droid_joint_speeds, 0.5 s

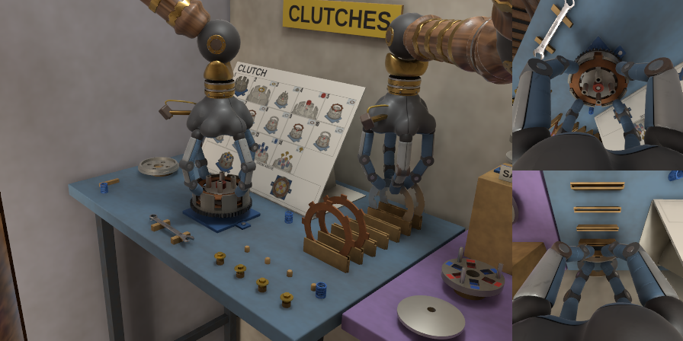R joints 21 57 -76 64 54 -87 10, 794 -109 923, 0 -1 -100, 88 48 0, 25, tips 0 -22 179, 23 0 179, 0 22 179, -23 0 179. L joints 36 87 -128 95 82 -52 -44, 653 210 903, 0 0 -100, 28 96 0, 97, tips 0 58 178, 59 0 179, 0 -59 179, -61 0 179. Torso joints 516. Base. Camera -146 -354 1307, 80 48 -36, 52 -86 1

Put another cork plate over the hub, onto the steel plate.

[0.00, 0.00, 0.00, 0.00, 0.00, 0.00, 0.00, 0.87, 0.000, 0.000, 0.000, 0.000, 0.000, 0.000, 0.000, 0.000, 0.000, 0.000, 0.000, 0.000, 0.00, 0.00, 0.00, 0.00, 0.00, 0.00, 0.00, 0.44, 0.000, 0.053, 0.012, 0.072, -0.002, 0.020, 0.000, -0.075, 0.019, -0.072, -0.001, 0.020, 0.000, 0.000, 0.000, 0.000]
